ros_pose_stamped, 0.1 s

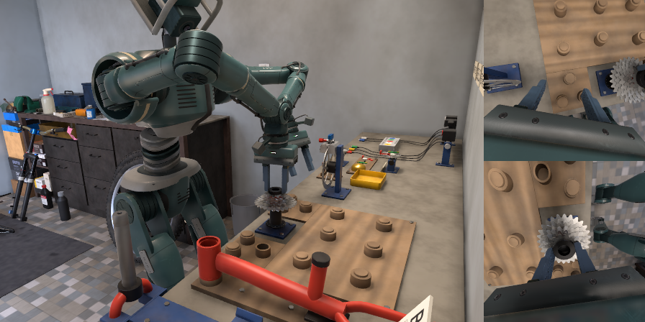R 385 -17 122, -1 1 -100, -99 -14 1, 39. L 392 160 122, 43 -18 -88, -38 -92 0, 69. Base. Camera 777 -834 469, -50 82 -28, 86 51 -3
right_pose: {position: {x: 0.3848, y: -0.0167, z: 0.1220}, orientation: {x: 0.754, y: -0.657, z: -0.005, w: 0.001}}
right_gripper: {position: 0.0389}
left_pose: {position: {x: 0.3921, y: 0.1604, z: 0.1224}, orientation: {x: 0.951, y: -0.190, z: 0.237, w: 0.046}}
left_gripper: {position: 0.0687}
base: {forward: 0.0000, left: 0.0000, turn_left: 0.000}

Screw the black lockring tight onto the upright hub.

right_pose: {position: {x: 0.3856, y: -0.0168, z: 0.1221}, orientation: {x: 0.754, y: -0.657, z: -0.005, w: 0.001}}
right_gripper: {position: 0.0539}
left_pose: {position: {x: 0.3924, y: 0.1605, z: 0.1225}, orientation: {x: 0.951, y: -0.190, z: 0.237, w: 0.046}}
base: {forward: -0.0002, left: -0.0001, turn_left: 0.000}
